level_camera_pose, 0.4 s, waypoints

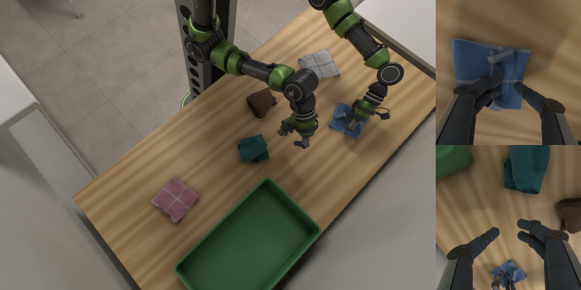R 261 845 326, 0 100 0, -49 0 87, 29, tips 0 -24 145, 12 23 146, -12 22 146. L 513 942 419, -4 100 -8, -50 -9 -86, 18, tips 0 18 145, 12 -17 147, -12 -17 147. Base. Camera 1750, 1 94 33, 100 -1 0
R565711332500600500451500587029t500500500i500500500m500500500 L628735355496600492450491414018t500500500i500500500m500500500 B500500500

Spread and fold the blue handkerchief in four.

L627729353t500501500i500500501
